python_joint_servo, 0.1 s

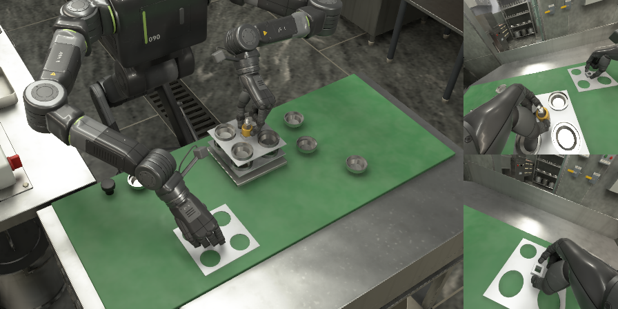R joints 92 39 -97 71 -95 40 -139, 670 -194 31, 0 35 -94, 100 2 0, 16, tips 15 26 125, 16 69 125, 6 43 75, -10 40 66, -21 39 60. L joints 91 30 -80 117 50 -87 107, 487 16 123, 9 -36 -93, -97 -26 1, 13, tips 16 -28 124, 15 -67 125, 6 -45 62, -10 -43 56, -22 -42 51. Torso joints 246. Base. Camera 1326 -574 1079, -58 38 -72, 54 84 1
right.servo_j([1.604, 0.687, -1.694, 1.235, -1.664, 0.690, -2.435])
right.gripper.move(0.016)
right.move_thumb(0.015, 0.026, 0.125)
right.move_index(0.016, 0.069, 0.125)
right.move_middle(0.006, 0.043, 0.075)
right.move_ring(-0.010, 0.040, 0.066)
right.move_little(-0.021, 0.039, 0.060)
left.servo_j([1.585, 0.527, -1.403, 2.046, 0.880, -1.512, 1.876])
left.gripper.move(0.013)
left.move_thumb(0.016, -0.028, 0.124)
left.move_index(0.015, -0.067, 0.125)
left.move_middle(0.006, -0.045, 0.062)
left.move_ring(-0.010, -0.043, 0.056)
left.move_little(-0.022, -0.042, 0.051)
torso.move(0.246)
base.move(0.000, 0.000, 0.000)

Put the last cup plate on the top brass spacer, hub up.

right.servo_j([1.602, 0.685, -1.694, 1.230, -1.663, 0.689, -2.437])
right.gripper.move(0.010)
right.move_thumb(0.015, 0.030, 0.124)
right.move_index(0.016, 0.065, 0.125)
right.move_ring(-0.009, 0.040, 0.066)
left.servo_j([1.582, 0.528, -1.405, 2.045, 0.877, -1.509, 1.875])
left.gripper.move(0.014)
left.move_thumb(0.016, -0.027, 0.124)
left.move_index(0.015, -0.069, 0.125)
left.move_middle(0.006, -0.044, 0.063)
left.move_ring(-0.011, -0.044, 0.055)
